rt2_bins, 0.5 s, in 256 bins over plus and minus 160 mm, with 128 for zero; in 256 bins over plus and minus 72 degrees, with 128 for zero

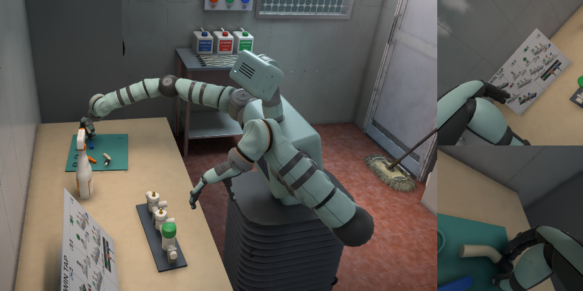R 685 -555 21, -8 -6 -100, 59 -81 0, 32, tips 13 17 105, 20 61 105, 5 62 105. L 406 364 330, -1 0 -100, -100 0 1, 81, tips 13 10 103, 18 -89 104, 3 -90 105. Base. Camera 676 1163 973, -28 -82 -50, -96 27 8

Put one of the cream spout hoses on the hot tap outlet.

0 128 128 128 128 128 128 185 128 133 128 128 125 128 128 125 128 128 128 128 128 128 128 0 128 128 128 128 128 128 128 128 128 128 128 128
